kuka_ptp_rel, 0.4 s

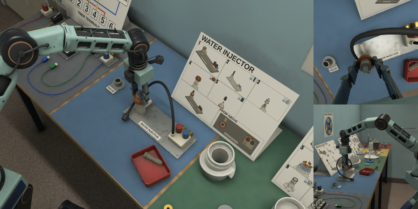R joints 14 48 -32 72 25 67 161, 543 -322 106, 0 0 -100, -48 -88 -1, 47. Torso joints 279. Base. Camera -175 -672 1149, 55 21 -81, 37 -93 0

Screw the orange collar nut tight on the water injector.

PTP_REL {A1 -0.02, A2 0.12, A3 -0.04, A4 -0.23, A5 -0.08, A6 0.25, A7 0.42}
GRIP(58.6)
